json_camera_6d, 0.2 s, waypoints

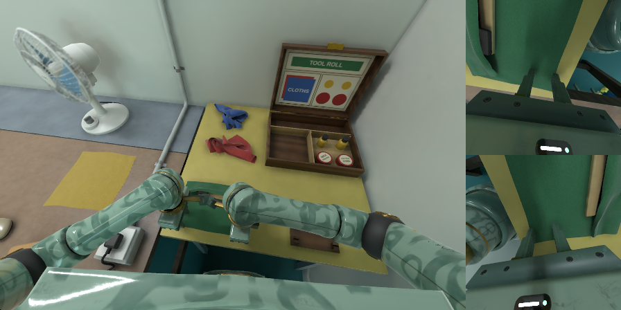R 24 224 562, 0 58 82, 16 -81 57, 35. L -157 199 579, 0 59 81, -16 79 -59, 34. Base. Head 3 54. Camera 1380, 0 -58 -81
{"right": {"position": [0.024, 0.224, 0.562], "rotation": [-0.988, -0.126, 0.093, 0.157, -0.806, 0.570], "gripper": 0.035}, "left": {"position": [-0.157, 0.199, 0.579], "rotation": [0.987, 0.131, -0.092, -0.160, 0.794, -0.586], "gripper": 0.034}, "base": [0.000, 0.000, 0.000], "head": [0.051, 0.949]}

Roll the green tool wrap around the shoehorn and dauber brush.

{"right": {"position": [0.024, 0.226, 0.564], "rotation": [-0.988, -0.126, 0.094, 0.157, -0.807, 0.570], "gripper": 0.033}, "left": {"position": [-0.157, 0.200, 0.581], "rotation": [0.987, 0.131, -0.092, -0.160, 0.795, -0.586], "gripper": 0.034}, "base": [0.000, 0.000, 0.000], "head": [0.053, 0.949]}
